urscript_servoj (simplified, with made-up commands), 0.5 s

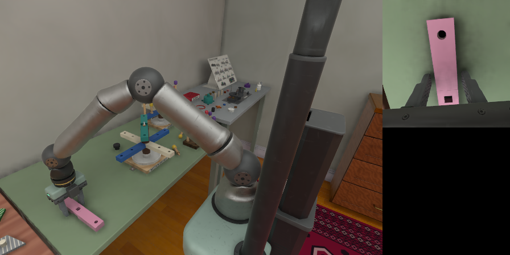R joints -24 45 13 90 -13 47 40, 522 314 13, -1 0 -100, 4 -100 0, 49. Torso joints 464. Base. Camera -98 526 618, 48 -75 -46, -83 -55 4
servoj([-0.4163, 0.7861, 0.2349, 1.5692, -0.2261, 0.8189, 0.7048])
rq_move(142)
set_torso([0.464])
set_base([0.000, 0.000, 0.0000])

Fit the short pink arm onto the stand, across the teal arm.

servoj([-0.4153, 0.7851, 0.2366, 1.5692, -0.2272, 0.8203, 0.6997])
rq_move(255)
